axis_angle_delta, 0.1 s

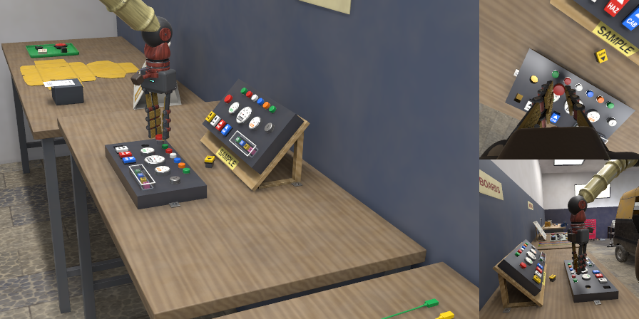R 709 -31 961, 0 -1 -100, 23 -97 1, 25. Camera -248 -1361 1545, 64 67 -38, 73 -68 2

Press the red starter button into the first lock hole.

position: -0.1 5.0 -1.1; rotation: 0.34 0.04 -0.94 1.8; gripper: 0.0
